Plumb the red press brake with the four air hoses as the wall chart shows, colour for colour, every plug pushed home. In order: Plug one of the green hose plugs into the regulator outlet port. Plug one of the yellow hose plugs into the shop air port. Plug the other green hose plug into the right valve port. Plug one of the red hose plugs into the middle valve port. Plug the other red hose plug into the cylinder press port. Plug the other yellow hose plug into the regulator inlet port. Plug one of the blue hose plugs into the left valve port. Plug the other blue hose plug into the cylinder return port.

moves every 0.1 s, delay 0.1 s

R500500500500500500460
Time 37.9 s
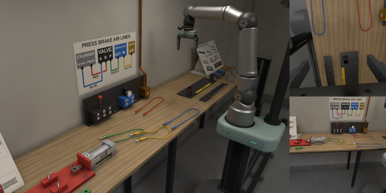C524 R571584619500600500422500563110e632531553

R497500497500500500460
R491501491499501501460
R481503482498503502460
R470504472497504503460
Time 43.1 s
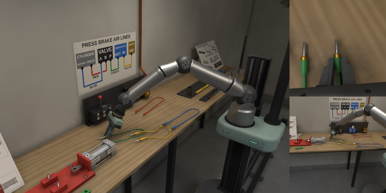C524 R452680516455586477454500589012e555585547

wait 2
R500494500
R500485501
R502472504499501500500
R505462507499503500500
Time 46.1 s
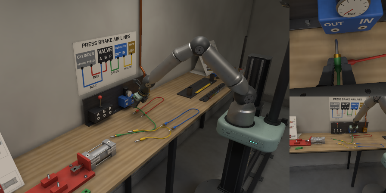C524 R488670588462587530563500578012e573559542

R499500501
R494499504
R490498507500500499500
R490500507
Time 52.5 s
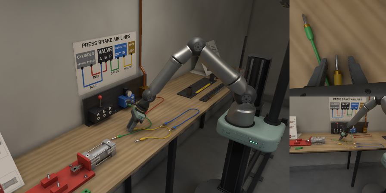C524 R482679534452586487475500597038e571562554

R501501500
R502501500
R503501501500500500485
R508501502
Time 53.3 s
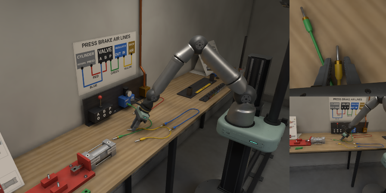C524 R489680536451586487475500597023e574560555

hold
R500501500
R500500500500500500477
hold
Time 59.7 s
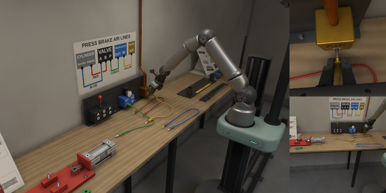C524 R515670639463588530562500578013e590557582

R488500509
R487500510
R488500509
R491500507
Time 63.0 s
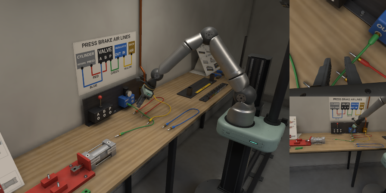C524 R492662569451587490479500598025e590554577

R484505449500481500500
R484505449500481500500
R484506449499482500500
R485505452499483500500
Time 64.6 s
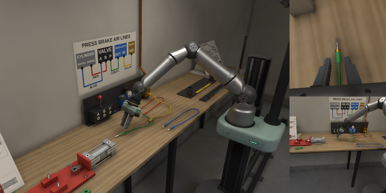C524 R473674524462586466433500575025e568574572

R493521494
R497514498
R499509499
hold
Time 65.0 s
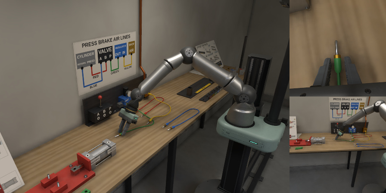C524 R472680523462586466433500575025e564579570

hold
R501500500500500500475
hold
hold
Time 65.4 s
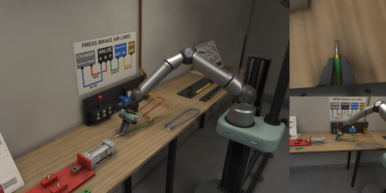C524 R472680523462586466433500575012e564579571

hold
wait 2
R500494500
R499487501500501500500
R499478506500507500500
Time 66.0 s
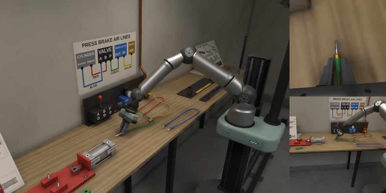C524 R472676524462586467435500576012e565577570

R498473511500515500500
R497479515500521500500
R496487517500524500500
R497492518500525500500
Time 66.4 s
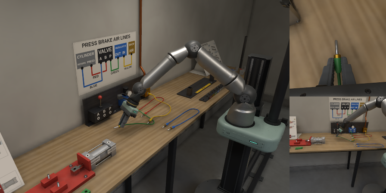C524 R471669530454586479458500591012e570566561

R497492519501526500500
R497493519501526500500
R498494519500526500500
R498496520500526500500
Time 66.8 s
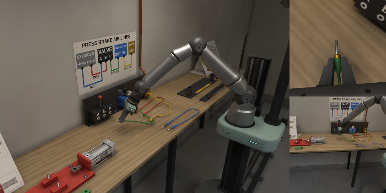C524 R470665538449586498497501600012e572560545

R498498520501525499500
R498499519501525499500
R499500519500526500500e496507470
R498502520500526500500e494511474
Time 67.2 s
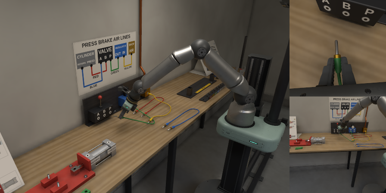C524 R469665548454587519539501592012e571562531

R495504521501525500500e491516477
R490508521501520500500e486521486
R486511521501513500500
R487510516500506500500
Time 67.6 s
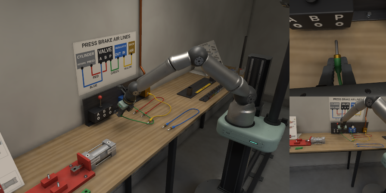C524 R465669557461586531562500579012e565570525

R492507508500502500500
R496503503
hold
hold
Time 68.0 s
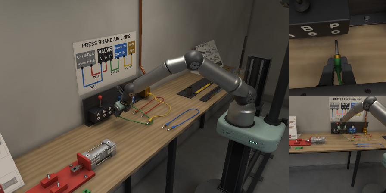C524 R463670558461586531562500578012e563573526

hold
R497498503
R493497506
R492499507499500500500
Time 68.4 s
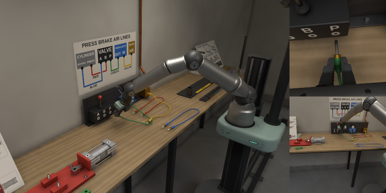C524 R461669560461587531562500578012e562574528

R493502505
R494502505
R494500504
R496499503
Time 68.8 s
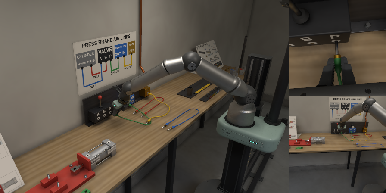C524 R459669562461587531562500578012e561576530

hold
hold
hold
R496500503
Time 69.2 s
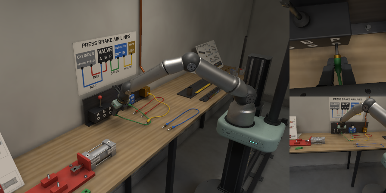C524 R459669562461587531562500578012e560576530

R492500506
R490500509
R488500510
R488500510
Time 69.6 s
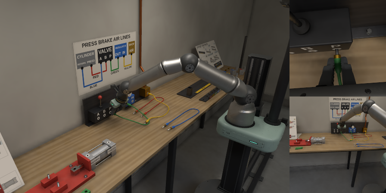C524 R456669564462587530562500578012e558579533

R486500511
R488500509
R491500507
hold
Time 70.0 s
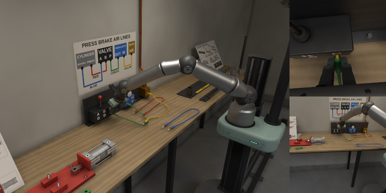C524 R454669566463588530562500578012e557582535

hold
R497500503
R501500500
R502500499
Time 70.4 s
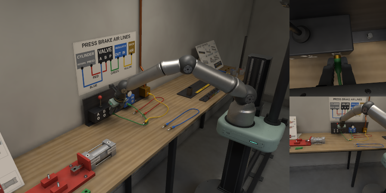C524 R454670566461587530562501578012e558580534

hold
hold
R501499500501500500513
hold
hold
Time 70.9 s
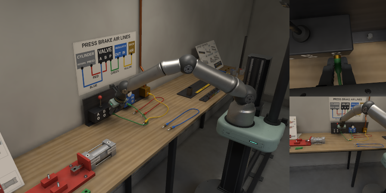C524 R454669566461587531562500578025e558580533

hold
R502496498
R506490497
R514482499500494500500
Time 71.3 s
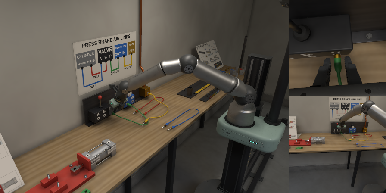C524 R455668565461587531562500578025e559578532

R521478505500488500500
R526483514500482500500
R527492519500476499500
R526497523500474500500
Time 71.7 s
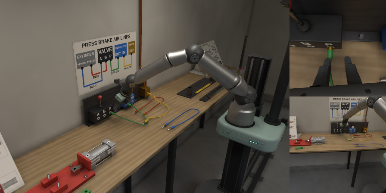C524 R465661568455586522544500590025e569563544

R526499524499474500500
R527501523499474500500
R527502524499474500500
R527504523500474500500
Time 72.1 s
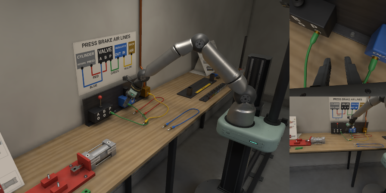C524 R478661580450586501501500600025e581558570

R527505524500474500500
R527507524499474500500
R527507524499474500500
R527507523499476500500
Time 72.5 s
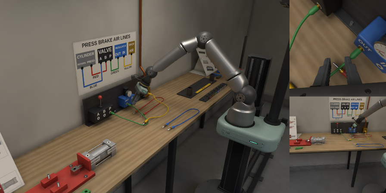C524 R489663588452586484467499594025e594564595

R524506520499478500500
R518505515499484500500
R511504510499490500500e511514519
hold
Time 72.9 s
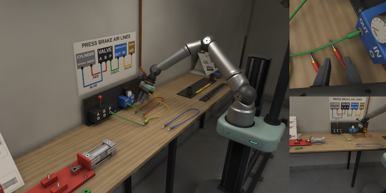C524 R498665596459586470442500581025e602571608

R501501502500499500500
hold
hold
R497506498500500500506
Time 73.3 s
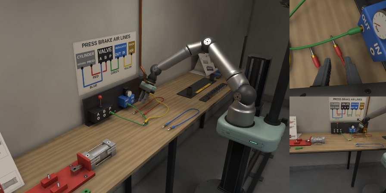C524 R499665597459586469440500580025e602572608

R493512495500501500500
R489520492
R487524490500501499500
R488524491
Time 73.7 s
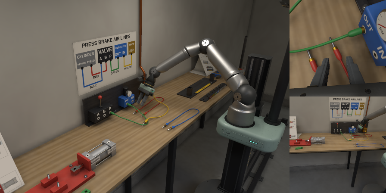C524 R495672594459586469440500580031e596576608

R491520493501501500500
R495514496
R497508497
hold
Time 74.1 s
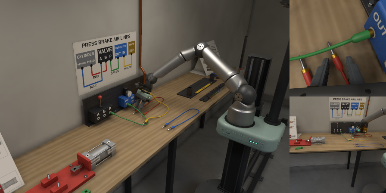C524 R492680591459586470441500581031e591580607

R500501500
R500500500500500500469
hold
hold
